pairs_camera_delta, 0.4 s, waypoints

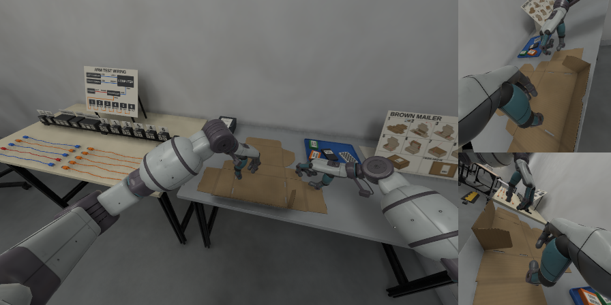R 336 122 737, -33 57 76, -74 -66 17, 21, tips 25 30 134, 25 87 135, 9 54 93. L 72 83 702, -1 75 66, -81 38 -44, 47, tips 22 -25 154, 30 -92 155, 6 -92 155. Base. Camera 655, 0 -75 -66

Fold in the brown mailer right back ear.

R: position x=+23 y=-23 z=+58 rotation rx=+6.1 ry=-16.3 rz=-3.7 grip=+1 thumb thumb_x=+0 thumb_y=+0 thumb_z=+0 index index_x=+0 index_y=+0 index_z=+0 middle middle_x=+0 middle_y=+0 middle_z=+0 | L: position x=+9 y=+38 z=-35 rotation rx=+0.1 ry=-20.2 rz=-17.7 grip=-12 thumb thumb_x=+1 thumb_y=-9 thumb_z=-2 index index_x=+0 index_y=+10 index_z=-1 middle middle_x=+0 middle_y=+8 middle_z=-1 | base forward=+0 left=+0 turn_left=+0.0
